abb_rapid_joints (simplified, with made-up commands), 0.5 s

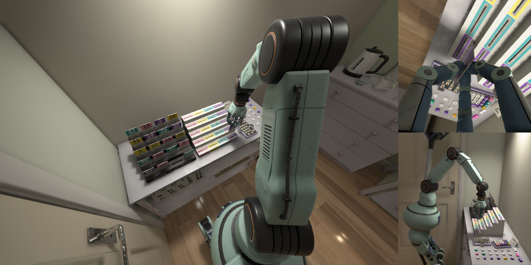R joints 31 25 105 5 45 -35, 393 -250 946, -3 1 -100, 100 0 -3, 0, tips 0 -9 146, 6 5 144, -6 4 145. Torso joints 281. Base. Head -29 52. Camera 38 173 1525, 54 -30 -79, -48 -88 0
MoveAbsJ [31.4,25.5,105.0,4.6,44.8,-34.7], v10, fine, tool0;
g_MoveTo 0.1;
Set_thumb [0.0,-8.7,145.9];
Set_index [6.3,4.6,144.3];
Set_middle [-6.2,4.4,144.6];
Set_torso [280.8];
Set_base [0.0,0.0,0.0];
Set_head [-28.8,51.8];

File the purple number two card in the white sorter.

MoveAbsJ [32.1,26.6,103.7,3.8,45.1,-34.8], v30, fine, tool0;
g_MoveTo 0.4;
Set_thumb [0.0,-1.3,142.3];
Set_index [-0.2,-0.4,139.8];
Set_middle [0.8,-0.5,139.6];
Set_base [-0.1,-0.2,0.0];
